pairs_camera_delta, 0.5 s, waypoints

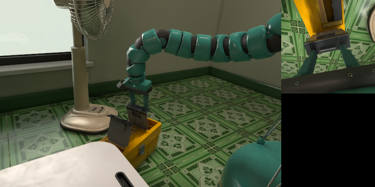R -5 44 889, 8 82 56, -83 -26 49, 58. Camera 663, 5 -92 -39

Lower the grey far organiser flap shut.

position x=+0 y=+0 z=+0 rotation rx=-0.1 ry=+0.0 rz=-0.1 grip=-22
